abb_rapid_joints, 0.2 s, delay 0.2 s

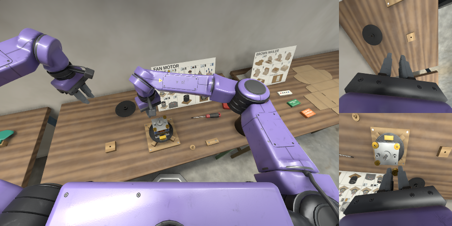R joints 90 4 91 87 54 111 -162, 430 89 226, 0 0 -100, -49 87 0, 17. L joints 157 66 31 112 80 105 -106, 443 347 327, 0 -1 -100, -97 26 0, 23. Torso joints 832. Base. Head 0 57. Camera 120 0 714, 54 0 -84, 0 -100 0
T_ROB_R: MoveAbsJ [90.4,4.3,90.8,87.4,54.4,111.0,-162.2], vmax, fine, tool0;
T_ROB_R: g_MoveTo 17.4;
T_ROB_L: MoveAbsJ [157.3,65.8,30.8,111.8,79.8,105.4,-105.8], vmax, fine, tool0;
T_ROB_L: g_MoveTo 22.9;
Set_torso [832.2];
Set_base [0.0,0.0,0.0];
Set_head [0.1,57.4];

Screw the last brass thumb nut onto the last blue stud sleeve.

T_ROB_R: MoveAbsJ [87.1,4.1,87.6,87.1,54.0,105.8,-168.2], vmax, fine, tool0;
T_ROB_R: g_MoveTo 0.5;
T_ROB_L: MoveAbsJ [157.4,65.9,30.8,111.8,79.8,105.4,-105.9], vmax, fine, tool0;
Set_base [-0.1,0.0,0.0];
Set_head [0.1,57.2];
